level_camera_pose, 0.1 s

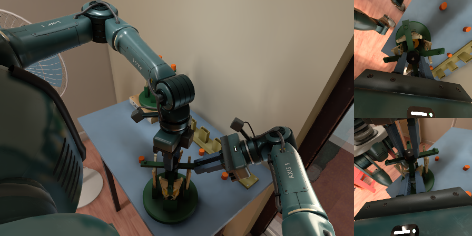R 79 468 364, -87 50 2, 3 0 100, 13. L 7 449 366, 0 100 0, 42 0 91, 32. Base. Camera 1430, 3 64 77, 100 -4 0
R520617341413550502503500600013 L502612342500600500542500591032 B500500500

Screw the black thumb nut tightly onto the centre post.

R520617341413550502503500600008 L502615342500600500549500587022
